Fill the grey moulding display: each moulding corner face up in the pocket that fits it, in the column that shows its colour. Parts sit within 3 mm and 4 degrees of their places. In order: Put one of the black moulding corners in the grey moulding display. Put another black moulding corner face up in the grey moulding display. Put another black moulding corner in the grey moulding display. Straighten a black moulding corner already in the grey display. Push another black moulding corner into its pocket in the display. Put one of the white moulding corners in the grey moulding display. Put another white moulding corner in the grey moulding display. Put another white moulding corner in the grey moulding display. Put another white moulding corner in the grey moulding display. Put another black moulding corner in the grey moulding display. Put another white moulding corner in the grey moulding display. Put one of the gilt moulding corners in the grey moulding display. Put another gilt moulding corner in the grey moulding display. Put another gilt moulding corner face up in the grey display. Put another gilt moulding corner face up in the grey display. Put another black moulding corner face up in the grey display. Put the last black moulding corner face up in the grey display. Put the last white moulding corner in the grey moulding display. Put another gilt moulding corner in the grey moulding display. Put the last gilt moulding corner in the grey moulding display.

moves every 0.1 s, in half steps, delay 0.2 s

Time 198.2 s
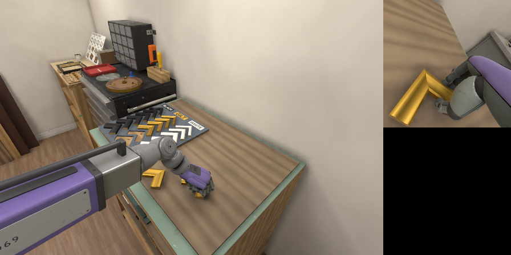C534 R507638357502600500600498493027t516528623i521570623m504569624r492531578l482532570e463584336

Rt502519495i500490498
Rt502521494
Rt502520494
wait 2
R501480498
R496458502
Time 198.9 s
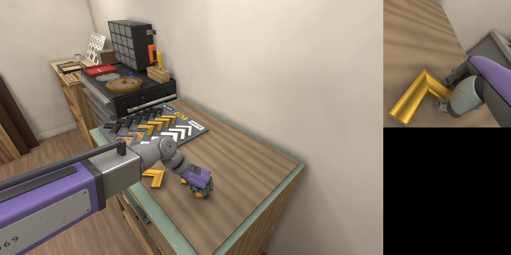C534 R507638357502600500600498493025t516528624i521568623m503568625r492531578l482532570e463584336

R476446524
R451444549
R432458570
R421476582500498500500
R417490588
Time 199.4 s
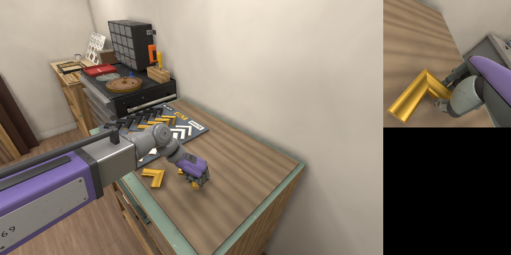C534 R502628363502600500600498493025t517528624i521568623m503567625r492531578l482532570e458575341

R415498587
R414500589500498503500
R414498589
R415498587502498501500
R418498586
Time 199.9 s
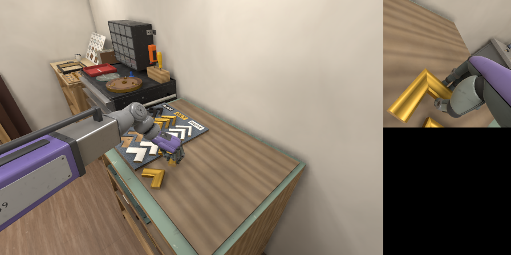C534 R480625386502600499600498494025t517528624i521568623m503567625r492531578l482532570e441573361

R415498590502498501500
R414498589
R416498585
R415500587502498501500
R421504582
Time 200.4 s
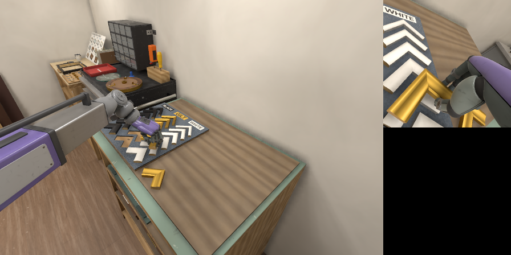C534 R457625410502600500600498495025t517528624i521568623m503567625r492531578l482532570e422573383

R431510571500498500500
R449516552
R469520530500498503500
R486514512
hold
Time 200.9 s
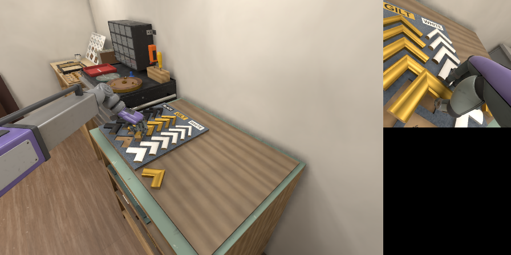C534 R437628431503600499600497497025t517528624i521568623m503567625r492531578l482532570e406576403

hold
hold
hold
R501504498502498501500
R501510498500494503500
R502510497500492503500
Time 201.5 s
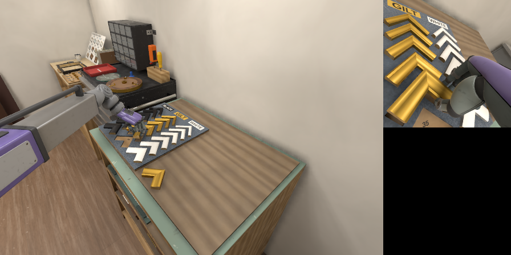C534 R435630433501600500600499497025t517528624i521568623m503567625r492531578l482532570e405577404

R502510497500494503500
R501510498
R501510498502498501500
R501508498
R501506496
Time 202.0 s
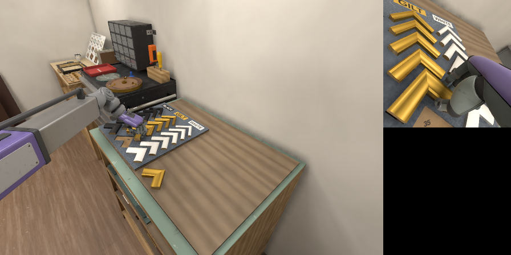C534 R435633433499600500600501502025t517528624i521568623m503567625r492531578l482532570e406580403

R500504497
hold
hold
R501500498t499502499i500495499m500495499
Rt500499500i500499500m501500500
Ri500501500m500501500
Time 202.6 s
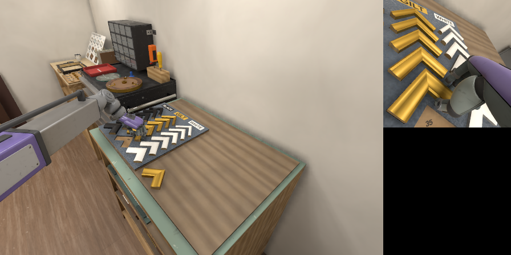C534 R435635432499600500600501502025t517528624i521568623m503567625r492531578l482532570e406581403

Rt500501500i500502500m500502500
Ri500502500
Rt500500499i500502500m500503500
Rt500496499i500504500m499507500
Rt499493498i501506500m501509499
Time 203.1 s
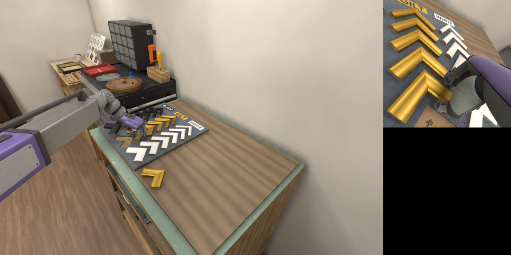C534 R435635433499600500600501503028t517526624i521570623m503568625r492531578l482532570e406581403

Rt499496499i501503500m502508499
Rt499500499i502500500m503504498
Rm503499499
R500488497t499498500i501502500m502500500
R499476494t499496500m501501500
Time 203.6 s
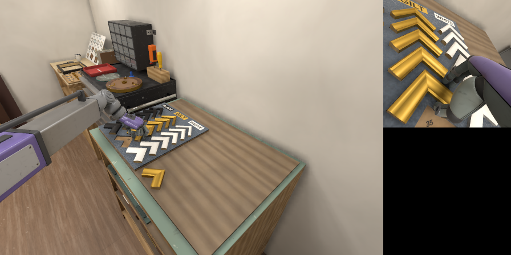C534 R435636433499600500600501503040t516521623i523575623m505577623r492531578l482532570e406582403

R499462494
R504456488
R522462454500504500500
R544476416500506500500
R556486392498506499500
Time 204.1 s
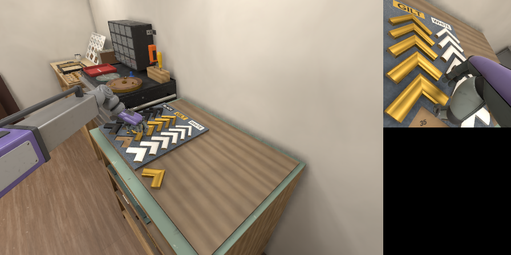C534 R436629431499600500600501503044t515518622i524577623m507577623r492531578l482532570e406576401

R558490382500506497500
R559494380500506497500
R561498377498506499500
R560500379498508499500
R560502379500508497500
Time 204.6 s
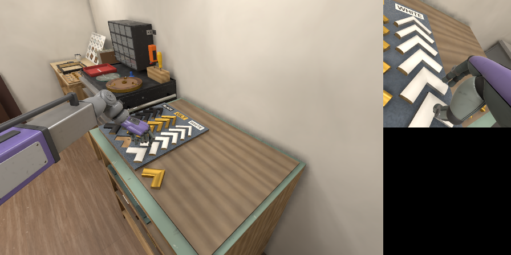C534 R450625404500600501600500497045t515518622i524577623m507577623r492531578l482532570e417573376

R556508385500506497500
R549516398498506499500
R537524426
R521530456498502499500
R509520480
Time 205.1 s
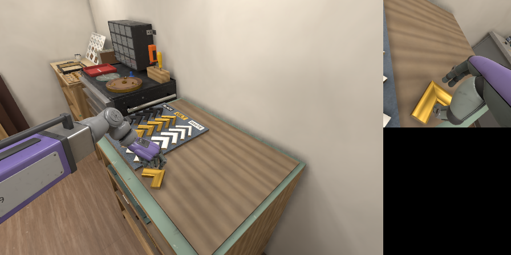C534 R465627374501600501600499491045t515518622i524577623m507577623r492531578l482532570e428574348

R503506492
R501500498
hold
R501500498
R500510497
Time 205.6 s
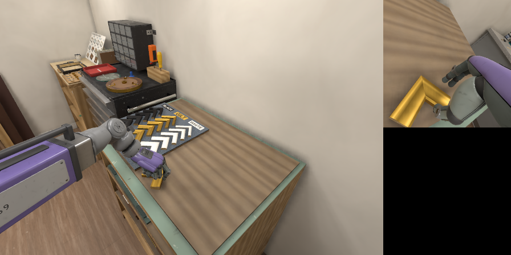C534 R468632368501600500600499490045t515518622i524577623m507577623r492531578l482532570e430578344

R500520497500502500500
R501524498
R501522498
R501516498
R500510497
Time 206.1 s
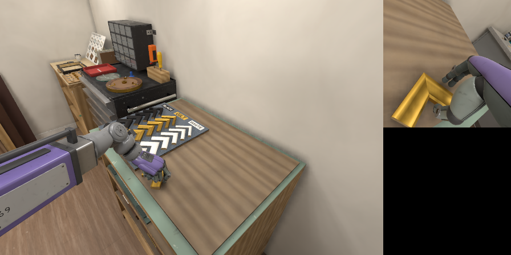C534 R468636368501600500599499490045t515518622i524577623m507577623r492531578l482532570e430581344

R501504498
R501500498
hold
hold
Rt501512500i498494500m497492501
hold
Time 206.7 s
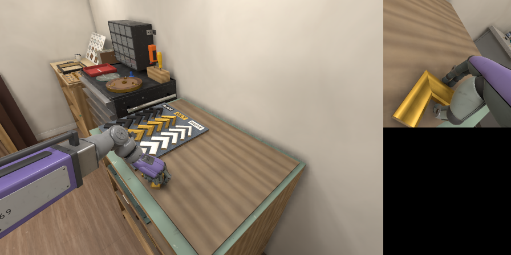C534 R468638368501600500599499490045t515518622i524577623m507577623r492531578l482532570e430583344

Ri498494500m498491500
Rt501507499i499493500m500490499
Rt502511498i499494500m500489498
Rt502516495i499493499
Rt502519494i499489498
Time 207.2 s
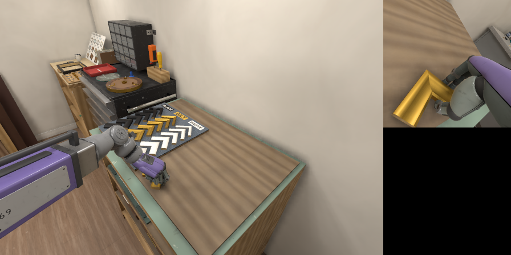C534 R468638368501600500599499490031t516524623i521571624m504570624r492531578l482532570e430583344

Rt501520494
Rt501522493m501491497
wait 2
R500476497
R496454502
R474442531500498500500
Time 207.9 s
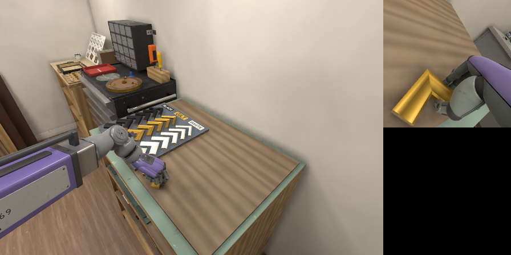C534 R468638368501600499599499490030t517525623i521570624m503569624r492531578l482532570e430583344

R449444562500496500500
R429462584500494500500
R420482598500492500500
R417492601502494501500
R416496602502494501500
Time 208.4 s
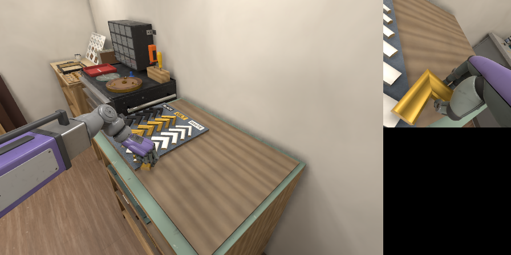C534 R456626382502600499600498493030t517525623i521571624m503570624r492531578l482532570e422573354

R416500600502494501500
R417502601502492501500
R422504594500492503500
R428510586500494503500
R446520563
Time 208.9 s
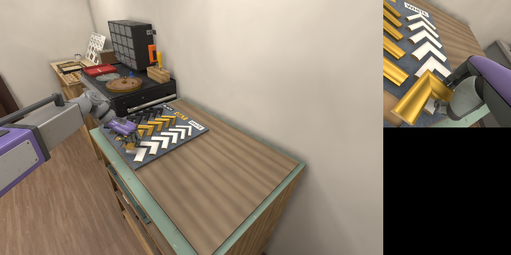C534 R433626410502600499600498499030t517525623i521571624m503570624r492531578l482532570e404573379

R468524539502498501500
R486516517
hold
hold
hold
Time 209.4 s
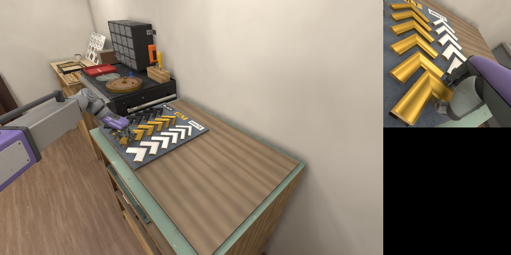C534 R423630423501600500600499501030t517526623i521571624m503570624r492531578l482532570e394577394

R502510497504498498500
R501520496507498497500
R500518497
R501514498503500500500
R501510498
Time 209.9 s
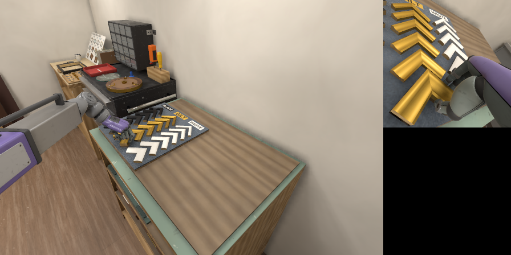C534 R423633423502600502600498502030t517526623i521571624m503570624r492531578l482532570e394580392

R502506497
hold
hold
hold
R501500498t499502499i500494499m500495498
Rt500501500i500501500m500501500
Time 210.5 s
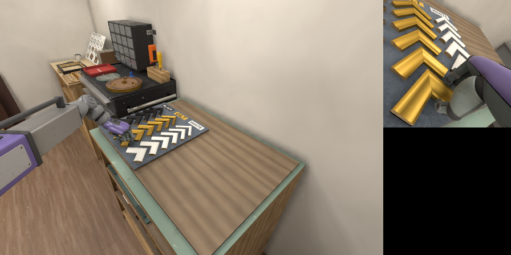C534 R423635423502600503600498502030t517525623i521571624m503569624r492531578l482532570e394582391

Rt500499500
R498502499m500501500
Rt500499500i500501500m500501500
Rm500501500
Rt500494500i499505500m500505500
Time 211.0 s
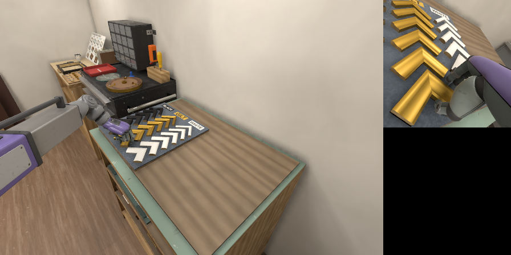C534 R423635423502600503600498502033t517524623i521572624m503571624r492531578l482532570e394582392

Rt499492500i501505500m501507499
Rt498492499i502502499m502506498
Rt497493499i503499499m503502498
R500496497t497489499i502503499m502503499
R501484496t498489500i501504500
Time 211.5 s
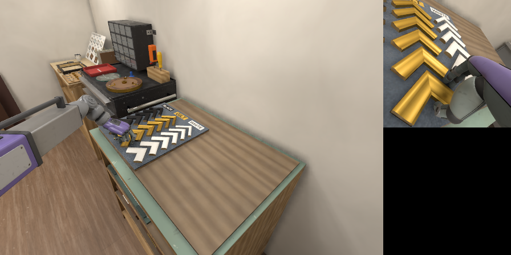C534 R423636423502600503600498502043t517520622i522577623m505578623r492531578l482532570e394582392

R501472496t499496500
R501460496t501503501
R500446493
R501422491t501503500
R500404478t500502500
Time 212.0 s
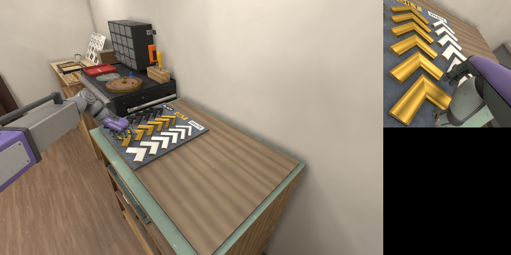C534 R423629422502600503600498502053t515512622i524580623m506580622r492531578l482532570e394578391

R498400447
R498414416
R498452394
R498484391
R497498413
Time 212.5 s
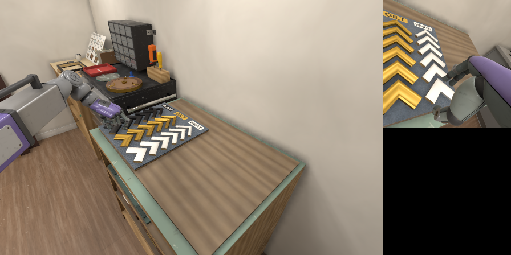C534 R423606409502600504600498502050t515515622i524580623m506580622r492531578l482532570e393559380

R500500441
R499500473
hold
hold
hold
